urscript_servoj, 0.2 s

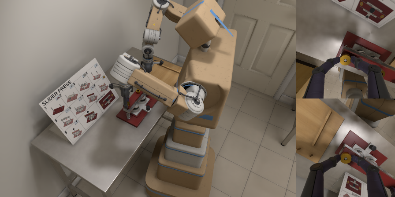R joints 111 5 -108 112 -67 13 89, 309 -87 148, 0 0 -100, -30 95 0, 23, tips 0 -19 146, 0 20 146. L joints 121 6 -128 106 -50 21 -71, 365 126 148, 0 0 -100, 21 -98 0, 22, tips 0 19 145, 0 -20 146. Torso joints 574. Base. Camera 3 922 1200, 19 -62 -76, -96 -29 0
servoj([1.9428, 0.0928, -1.8843, 1.9620, -1.1774, 0.2324, 1.5492]) # right
rq_move(209) # right
set_thumb([0.000, -0.019, 0.146]) # right
set_index([0.000, 0.020, 0.146]) # right
servoj([2.1179, 0.0986, -2.2289, 1.8446, -0.8688, 0.3627, -1.2375]) # left
rq_move(210) # left
set_thumb([0.000, 0.019, 0.145]) # left
set_index([0.000, -0.020, 0.146]) # left
set_torso([0.574])
set_base([0.000, 0.000, 0.0000])

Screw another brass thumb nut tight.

servoj([1.9310, 0.0991, -1.8679, 1.9728, -1.1951, 0.2155, 1.6944]) # right
rq_move(239) # right
set_thumb([0.000, 0.004, 0.136]) # right
set_index([0.000, -0.013, 0.130]) # right
servoj([2.1184, 0.0981, -2.2295, 1.8443, -0.8680, 0.3626, -1.2433]) # left
rq_move(239) # left
set_thumb([0.000, -0.005, 0.134]) # left
set_index([0.000, 0.016, 0.128]) # left
set_base([0.000, 0.000, -0.0001])
